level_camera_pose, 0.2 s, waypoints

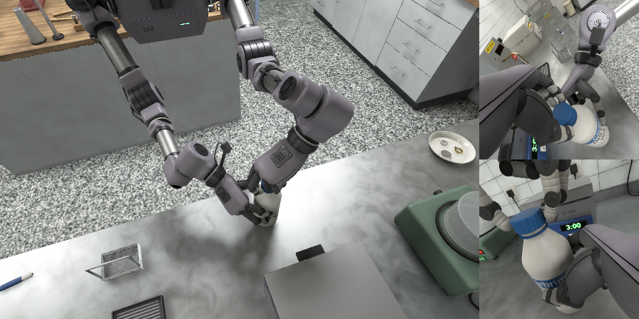R 46 644 330, 79 59 15, 19 0 -98, 64, tips 15 12 124, 24 91 127, 5 90 125, -12 43 56, -28 40 51. L 51 541 326, 0 100 0, 89 0 45, 42, tips 15 -18 125, 23 -75 125, 5 -75 125, -12 -43 57, -28 -40 52. Base. Camera 1634, -3 81 59, 100 3 0
R512661332579559515519500402064t500500500i500500500m500500500r500500500l500500500 L513635331500600500589500545042t500500500i500500500m500500500r500500500l500500500 B500500500

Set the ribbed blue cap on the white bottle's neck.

R511661332579559515519500402049t503541488i501489501m500472494 L513636332500600500576500565046t500501500i500498500m500498500r500501505l500501504
